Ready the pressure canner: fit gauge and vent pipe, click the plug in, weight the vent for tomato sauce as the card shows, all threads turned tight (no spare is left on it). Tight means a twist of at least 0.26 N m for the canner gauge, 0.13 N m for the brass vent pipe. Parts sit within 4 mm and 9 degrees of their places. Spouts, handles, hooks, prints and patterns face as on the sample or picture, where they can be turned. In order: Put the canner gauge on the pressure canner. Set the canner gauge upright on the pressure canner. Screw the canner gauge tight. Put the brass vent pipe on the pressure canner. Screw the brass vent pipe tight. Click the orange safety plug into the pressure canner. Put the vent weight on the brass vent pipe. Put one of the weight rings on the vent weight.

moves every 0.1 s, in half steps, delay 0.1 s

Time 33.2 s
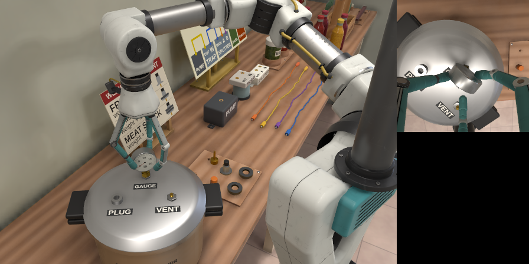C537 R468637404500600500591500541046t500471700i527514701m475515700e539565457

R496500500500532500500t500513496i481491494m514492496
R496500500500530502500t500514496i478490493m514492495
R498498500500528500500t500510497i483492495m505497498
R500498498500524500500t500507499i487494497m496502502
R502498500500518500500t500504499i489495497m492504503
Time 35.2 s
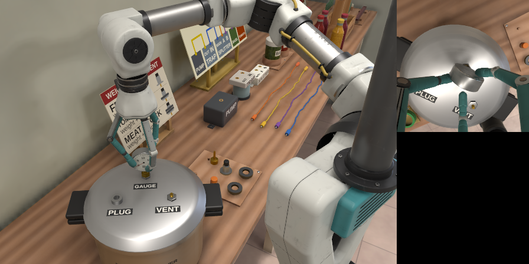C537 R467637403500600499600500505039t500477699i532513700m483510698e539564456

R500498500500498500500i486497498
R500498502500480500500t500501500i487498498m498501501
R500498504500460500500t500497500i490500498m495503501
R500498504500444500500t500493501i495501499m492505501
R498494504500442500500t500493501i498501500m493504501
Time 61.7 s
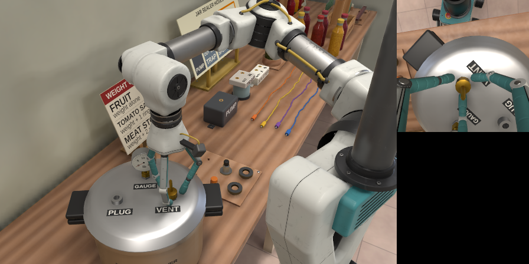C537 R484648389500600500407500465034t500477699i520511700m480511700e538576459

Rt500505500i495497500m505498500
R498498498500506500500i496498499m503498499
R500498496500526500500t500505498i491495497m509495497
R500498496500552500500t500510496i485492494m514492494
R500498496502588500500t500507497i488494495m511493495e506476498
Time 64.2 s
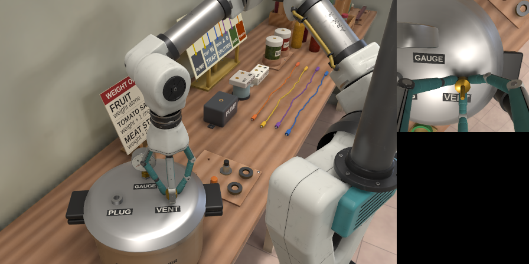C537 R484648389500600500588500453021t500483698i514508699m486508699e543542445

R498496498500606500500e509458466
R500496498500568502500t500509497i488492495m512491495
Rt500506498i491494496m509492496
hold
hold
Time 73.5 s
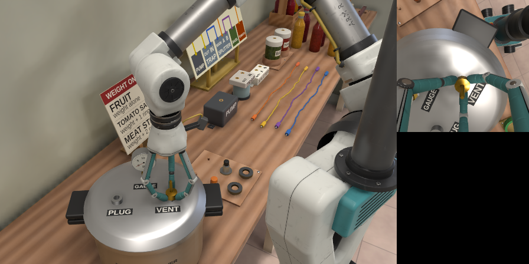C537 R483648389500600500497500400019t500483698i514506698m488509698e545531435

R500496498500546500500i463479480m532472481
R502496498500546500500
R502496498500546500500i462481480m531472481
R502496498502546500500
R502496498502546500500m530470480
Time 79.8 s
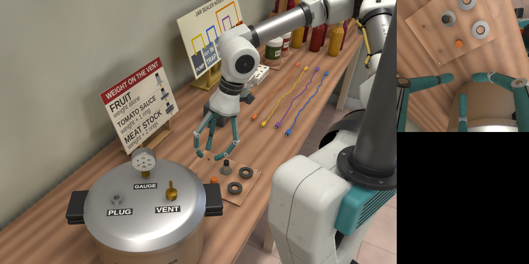C537 R506663441478597495505496400036t500475699i521512699m479512699e602563470

R513580540513476468500
R507570524509482472500
R502558512504488478500
R500538504e470526507
R500520498502498494500e488520506
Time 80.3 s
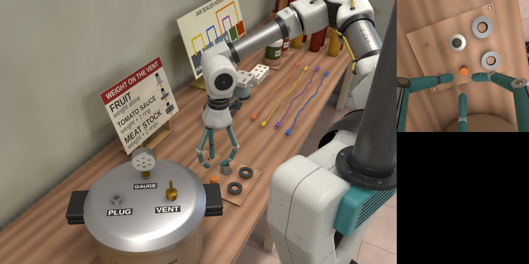C537 R510679449498600500520500402036t500475699i521512699m479512699e589569473

hold
hold
hold
hold
hold
R500520496
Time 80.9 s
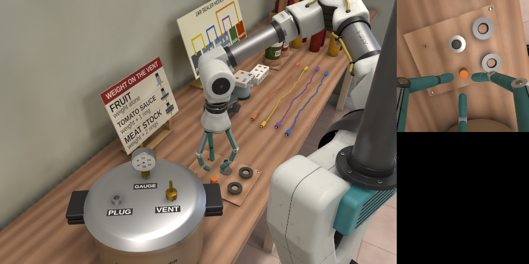C537 R510681449500600500521500402036t500475699i521512699m479512699e587571474

R500542496
R500562496
R500566496e488552510
R500560496e498558512
R502550496500500500500
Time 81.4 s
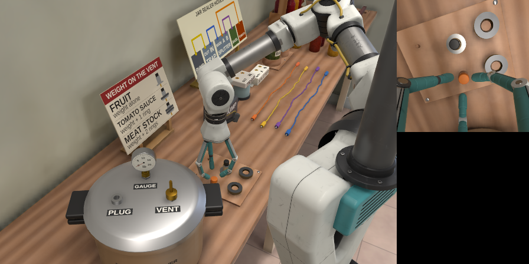C537 R510689449500600500521500402036t500475699i521512699m479512699e585576475

R502532498
hold
hold
hold
hold
Rt500506500i496498500m504498500
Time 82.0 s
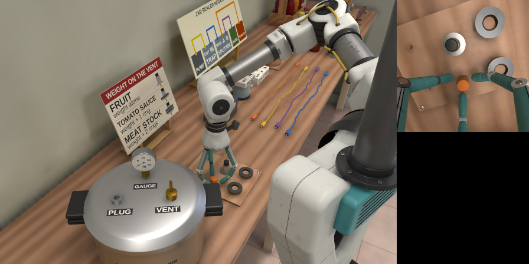C537 R511696448500600500521500402036t500475699i521512699m479512699e584582476

Rt500511500i491495500m509495500
Rt500503500i499499500m501500500
Rt500505498i493496498m506497498
Rt500503500i498499500m501499500
Ri497498501m502498501
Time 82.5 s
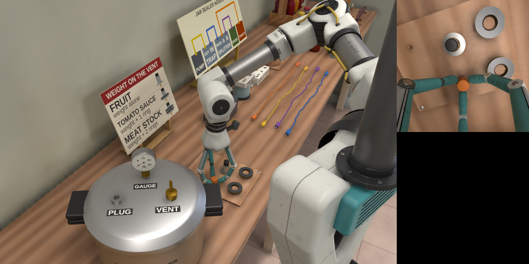C537 R511696448500600500521500402023t500483699i516509699m484509699e584582476

Rt500501500i498499500m501499500
Rt500505497i491495496m509495496
Rt500510495i485491493m515492493
Rt500511496i485491494m515492494
hold
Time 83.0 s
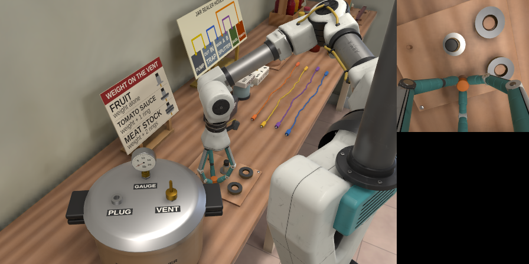C537 R511696448500600500521500402017t500485698i512507698m487508698e584582476

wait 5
R498484498
R498460496
R500426496500500506500
R500396494498500516500
R498376490497500524500
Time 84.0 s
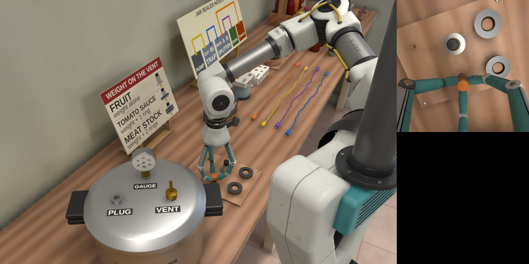C537 R510691448499600500520500402017t500485698i512507698m487508698e586580476

R496364486495500530500e604464486
R488362478495498530500e594466484
R479362470495498530500e576466482
R469368459495500528500e554468483
R461372453495500526500
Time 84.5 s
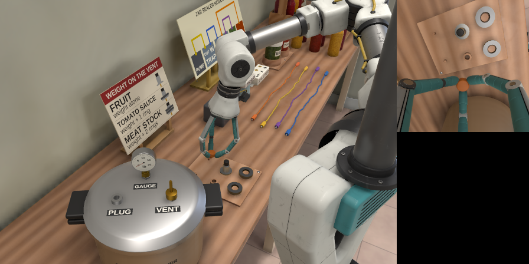C537 R508664445480598498521502402017t500485698i512507698m487508698e604572473

R451378443494500522500
R443384437494500518500
R436394427494500514500
R428404420496498510500e440444487
R422414414
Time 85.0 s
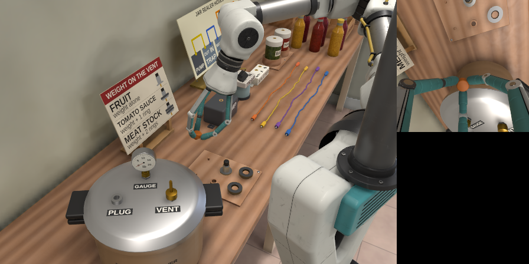C537 R497639434465594494520502402017t500485698i512507698m487508698e604563470

R416424410498498500500
R412436404498500496500
R406448400498500492500
R404460396500500488500
R400472392502500482500e347450433
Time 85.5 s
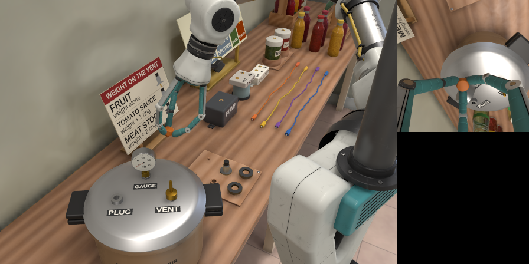C537 R481625418465593493521500402017t500485698i512507698m487508698e581550465

R400488392504500478500e340458418
R398504394507500474500
R406524400507500472500
R416540412507500472500t500510497i486491494m513491495
R432556428507500474500
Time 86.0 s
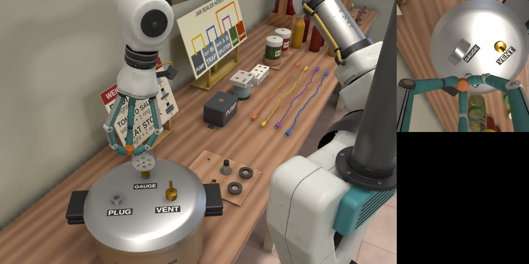C537 R460622395482598495521499402017t500485698i512507698m487508698e546542448

R449564447506500478500
R467564465506500482500
R482560480504500486500
R492544490
hold
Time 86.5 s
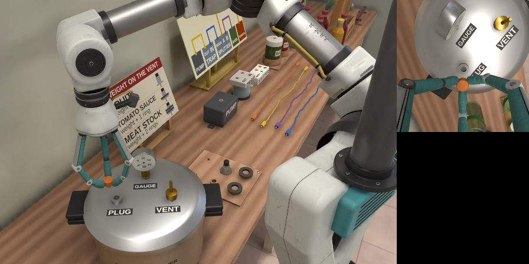C537 R450635385498600499521500402017t500485698i512507698m487507698e525548434

hold
R502500498
hold
hold
R502500498500500498500t500516495i478487490m521488491
R504502500t500518494i476486489m523487490
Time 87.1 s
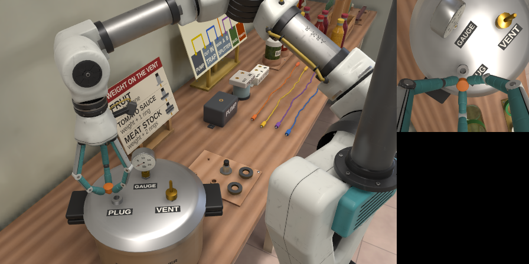C537 R450638385499600500521500402017t500485698i512507698m487507698e524550433

R508506502i476485489m524487490
R508508504
R510508504
R508510504m523486490
R506510502
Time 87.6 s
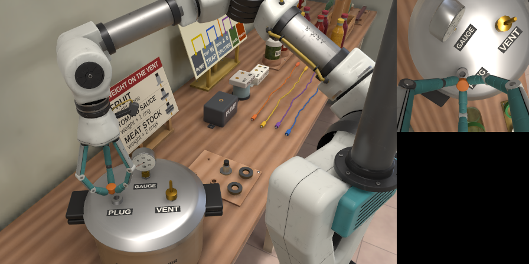C537 R451640386500600500521500402016t500486698i512506698m488507698e524550434

R506512502
R504512502
R504514500
R502514498
R500514498
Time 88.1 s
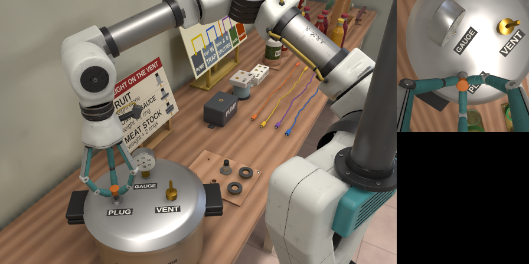C537 R453642387500600500521500402016t500486698i512506698m488507698e525551436

R500514498
R500512498
R500512496
R500514496
R500516496
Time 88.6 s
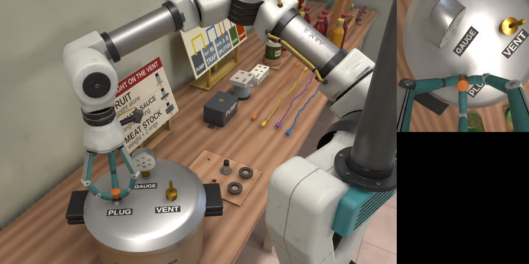C537 R453645387500600500521500402016t500486698i512506698m488507698e524552436

R500520496
R500522498
R500526498
R500528498
R500532498t500519493i476487489m523487490
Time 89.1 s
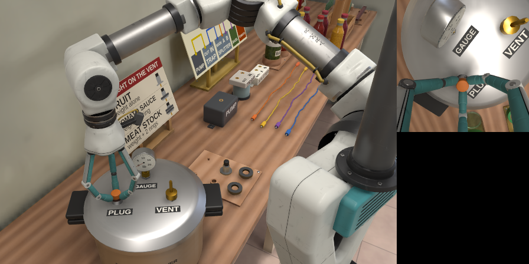C537 R453646387500600500521500402016t500485698i512506698m488507697e524553436

R498498498
hold
hold
hold
R500496496
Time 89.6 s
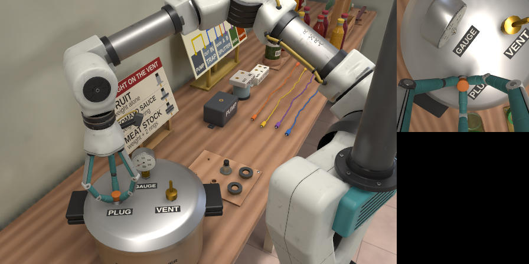C537 R453647387501600500521500402016t500486698i512507698m488508697e524553436

hold
R500494496
R500490496
R500488496
R500488496
hold
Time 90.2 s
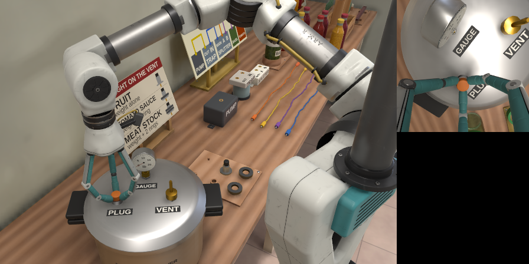C537 R453647387500600500521500402016t500486698i512507698m487508698e524553436

hold
R502498496
hold
hold
hold
R500498498
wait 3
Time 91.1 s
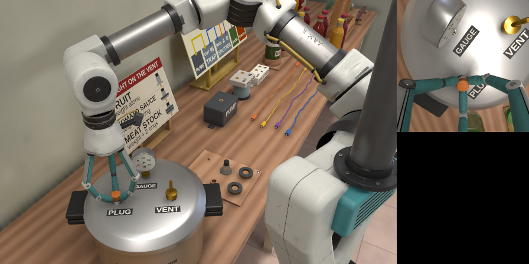C537 R453647387500600500521500402016t500486698i512507698m487508698e524553436

Rt500517494i476485489m524486489
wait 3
Ri477486489m523487489
R500494496t500508498i489493496m511493496
R500490496t500499500i500500501m500500501
R500488496i501500500m499500500
Rt500499499i501501499m499501499
Rt500499500i501501499m499501499
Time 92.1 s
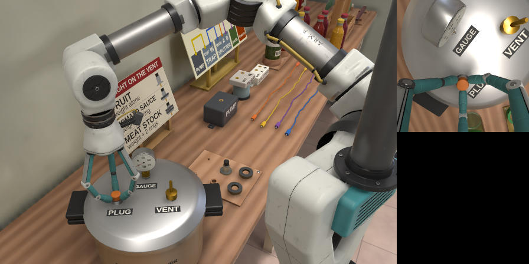C537 R452646387500600500521500402020t500484698i514508699m486508699e524553436

Rt500497500i502502500m498502500
Rt500493501i506504501m494503501
Ri506503501m494503501
Rt500496501i505502501
Rt500498501i503501501m498501501
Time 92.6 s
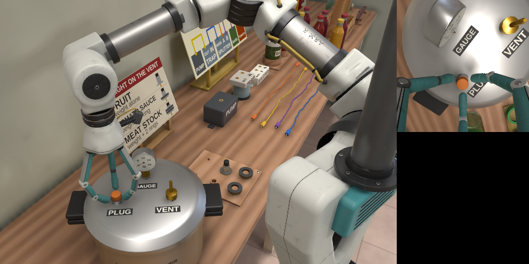C537 R453646387500600500521500402034t500476699i520511699m480512699e524553436

hold
Ri501501500
R502482498500498502500
R502458498500498504500
R508426504498496512500m499500500
R520402514496494520500
R539398535493490528500
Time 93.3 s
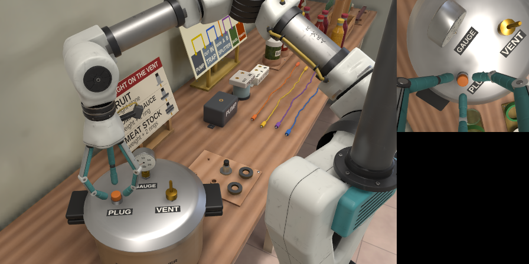C537 R453640387498600499522500402038t500475700i522513699m478512700e526550437

R561408559493488532500
R580438580495486532500
R592466594497484530500
R596498598501482526500
R594518598504480522500
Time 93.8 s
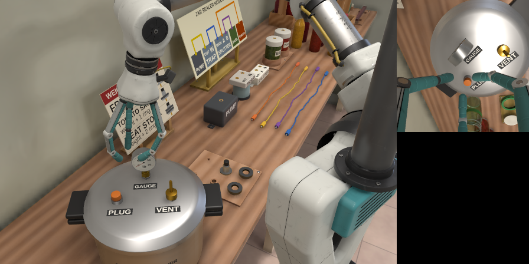C537 R461624397479598495529501404038t500475700i522513699m478513700e553544453

R592534596508480518500e650552569
R588544592510480514500e645556557
R586550590512480510500e635558543
R584558588514480506500e627562535
R582562588514480500500
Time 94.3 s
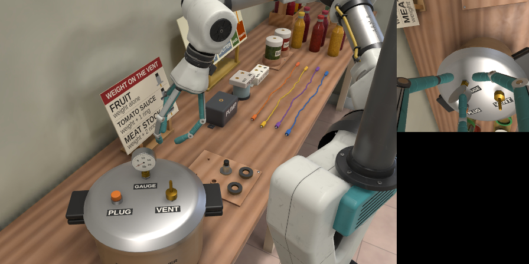C537 R482630420464593494542511410038t500475700i522513699m478513700e584555468

R580566586514482496500
R576570584514482490500
R574574582514482486500
R572578580512480482500e562546503
R568580578512480478500
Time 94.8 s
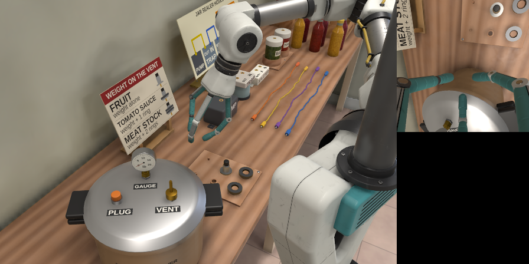C537 R497643437465594498553518417038t500475700i522513699m478513700e605567472

R566582576509482474500
R562586573509484472500
R556586567505486472500
R549586559505486472500
R539580545503490474500e482520508
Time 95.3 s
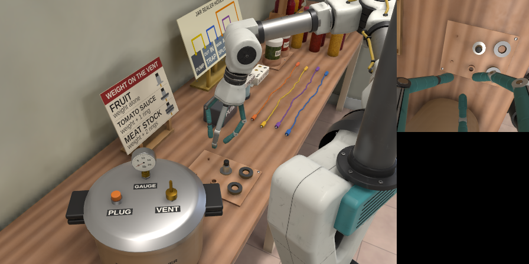C537 R513662455483599501567512427038t500475700i522513699m478513700e611575472

R527574535500492478500
R519566522500494482500
R512556514500496486500
R506540504500496490500
hold
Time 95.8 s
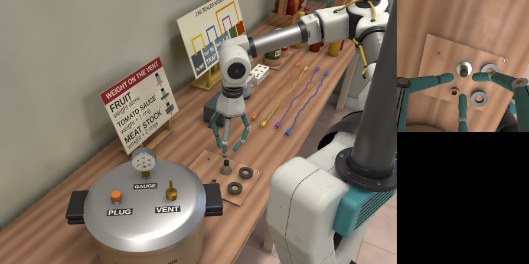C537 R521678462498600500573501432038t500475700i522513699m478513700e606579474

hold
R500500498
hold
hold
R498518498
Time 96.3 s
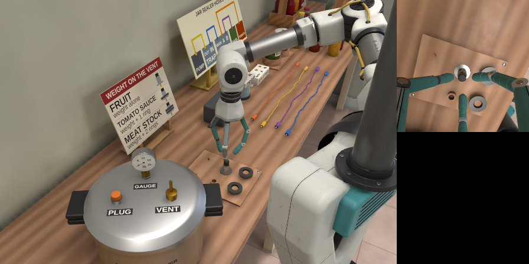C537 R521681463501600500574499432038t500475700i522513699m478513700e604580475

R496540498500502502500
R498560498
R498566498
R500560498
R500550496
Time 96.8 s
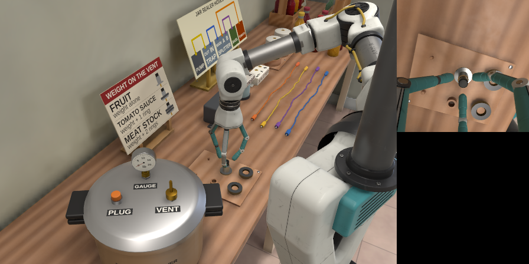C537 R521689463500600500573500432038t500475700i522513699m478513700e602584476

R500532498e494510502
Re496502500
hold
hold
hold
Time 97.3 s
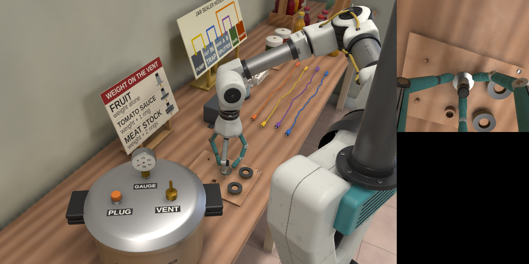C537 R521696463500600500573500432038t500475700i522513699m478513700e600586476

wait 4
R498496498
hold
hold
Rt500506500i495497500m505497500
Rt500511500i490494500m510494500
Rt500504499i496497499m505497499
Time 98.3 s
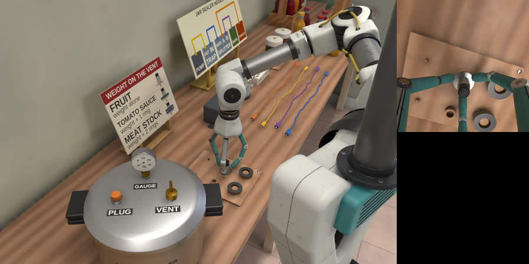C537 R520696463500600500573500432031t500479700i519511699m481511700e600586476

Rt500508498i490494497m511494497
Rt500503500i500501500m503499500
Rt500504500i494497499m506497499
Rt500507498i488494496m512494496
Rt500511495i482490493m517490492
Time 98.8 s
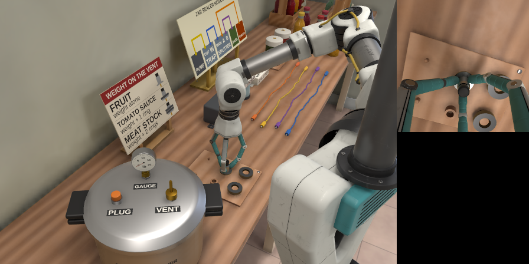C537 R520696463500600500573500432018t500486699i514508699m487508700e600586476

hold
Rt500510496i484492494m517491493
hold
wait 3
R500484496
R500460496
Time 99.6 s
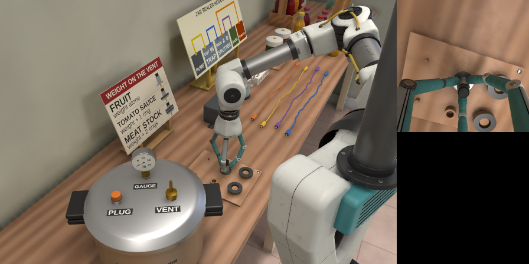C537 R520696463500600500573500432016t500487698i513507699m487507699e600586476

R498428490502498506500
R495402476502498518500
R487388456501496528500
R479386436501496534500
R472392419499494534500e554476481
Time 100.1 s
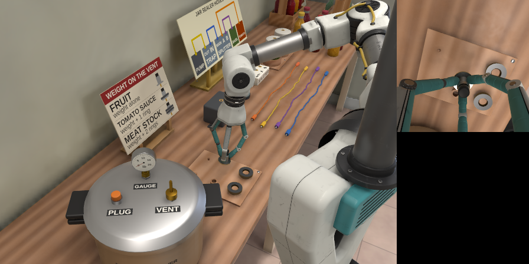C537 R519680459489599501574508433016t500487698i513507699m487507699e608582474

R464398411495494530500e538478487
R460404405491492524500e514472490
R456406403490492520500
R454412399488492514500
R452414397488490508500i483493493
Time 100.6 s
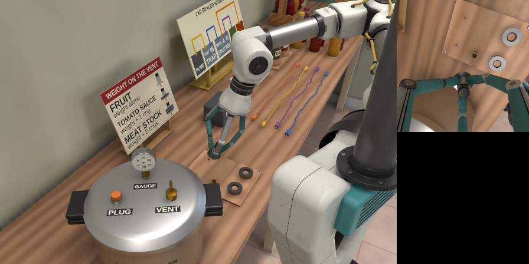C537 R510660441471596496574520436016t500487698i513507699m487507699e613576472

R450418395490490502500
R448420393490490496500
R444422391492490490500e394436492
R442422389496492486500
R443426387500492480500
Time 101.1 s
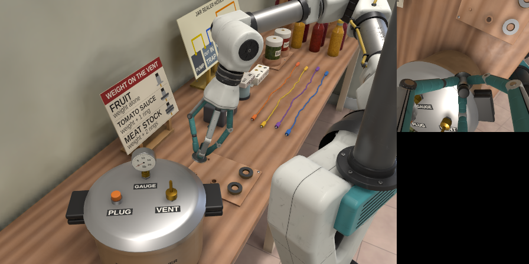C537 R499643419472595488578515440016t500487698i513507698m487507699e598566472

R443430385506492478500
R445436387511494476500
R446444393513494476500
R452454401515496476500e372436417
R458466411514496478500e388448417
